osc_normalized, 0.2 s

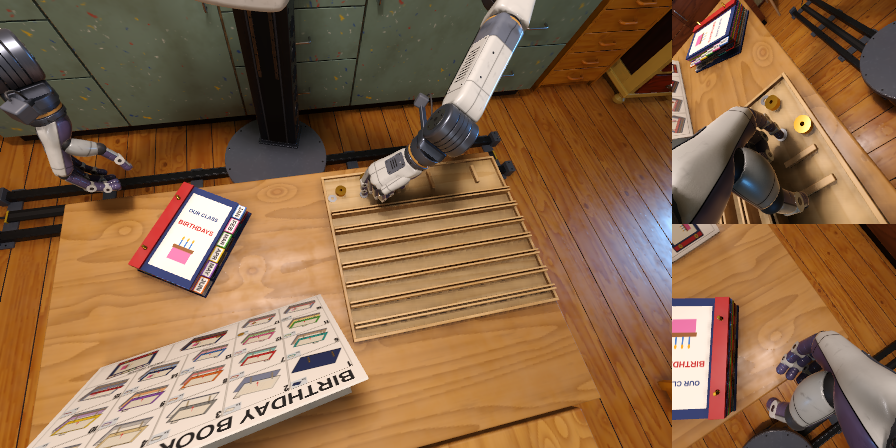R 528 -153 102, -16 59 -79, 67 -52 -53, 31, tips 15 24 124, 21 70 125, 4 70 125, -13 71 121, -27 73 109. L 432 390 30, -4 16 -99, -27 95 17, 50, tips 15 -3 124, 16 -92 125, 6 -43 74, -10 -40 66, -21 -39 60. Base. Camera 815 269 656, -40 3 -92, -11 99 8

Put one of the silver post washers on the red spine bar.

[0.000, 0.000, 0.000, 0.000, 0.000, 0.000, 0.36, 0.000, 0.000, 0.000, 0.000, 0.000, 0.000, 0.000, 0.000, 0.000, 0.000, 0.000, 0.000, 0.000, 0.000, 0.000, -0.001, -0.002, 0.032, 0.000, 0.000, 0.000, 0.29, 0.006, -0.062, -0.073, -0.005, 0.078, -0.097, 0.000, 0.000, 0.000, 0.000, 0.000, 0.000, 0.000, 0.000, 0.000, 0.000, 0.000, 0.000]
